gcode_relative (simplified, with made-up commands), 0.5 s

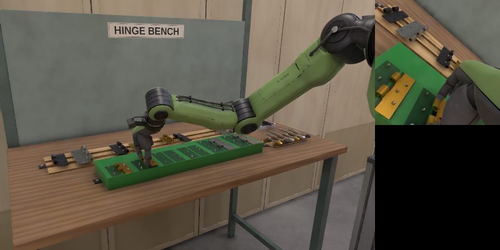R 463 -526 60, -7 -1 -100, 0 -100 1, 24, tips 16 19 124, 16 70 125, 6 45 63, -10 43 56. Base. Camera 800 269 431, -50 -81 -29, -85 52 2

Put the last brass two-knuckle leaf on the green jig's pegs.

G91 G1 X-0.3 Y-0.4 Z-5.3 A-0.1 B-0.5 C0.0 S8.7
